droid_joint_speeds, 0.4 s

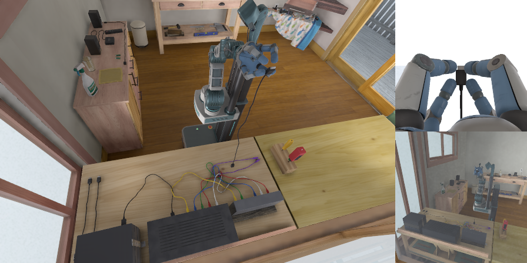R joints -81 -1 -32 93 -9 8 139, 90 533 749, -1 94 35, 70 26 -66, 29, tips 0 -23 156, 20 0 155, 0 25 157, -25 0 157. Torso joints 557. Base. Camera 440 966 1083, -18 -54 -82, -97 22 7

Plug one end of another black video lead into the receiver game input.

[0.00, 0.00, 0.00, 0.00, 0.00, 0.00, 0.00, 0.91, 0.000, 0.000, 0.000, 0.000, 0.000, 0.000, 0.000, 0.000, 0.000, 0.000, 0.000, 0.000, 0.000, 0.000, 0.000, 0.000]
